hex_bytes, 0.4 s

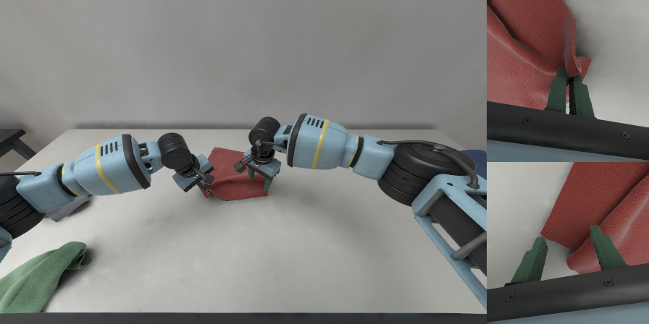R 56 472 360, -1 100 0, -77 0 64, 56. L -132 482 350, 20 96 17, -74 27 -62, 6. Base. Head 0 46. Camera 1320, 0 72 70, 100 0 0

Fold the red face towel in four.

7DB7F299480480572E7D3800800800800800800EE9800800800800800
